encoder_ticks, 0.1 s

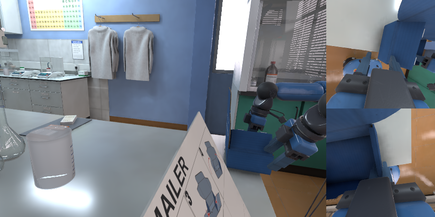R joints -21 -2 93 -3 -81 22, 437 -88 827, 18 1 -98, -1 -100 -1, 13. L joints 6 -16 111 26 -75 -3, 416 157 886, 37 -38 -85, 1 -91 42, 53. Torso joints 779. Base. Camera 609 737 1167, 24 -93 -26, -97 -25 3
1803,2024,3106,2010,1126,2301,13,2117,1866,3310,2341,1191,2013,53,779,0,0,2048

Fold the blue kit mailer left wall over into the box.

1797,2026,3100,2005,1124,2297,0,2078,1909,3272,2334,1156,2052,55,779,0,0,2048
